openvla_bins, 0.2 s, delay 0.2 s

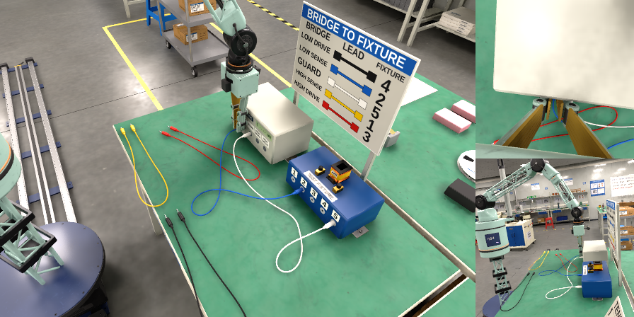R 5 -128 1232, 0 71 70, 50 61 -61, 11. Base. Camera 841, 1 -71 -71

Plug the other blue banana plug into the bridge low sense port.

128 128 128 128 128 128 40 128 128 128
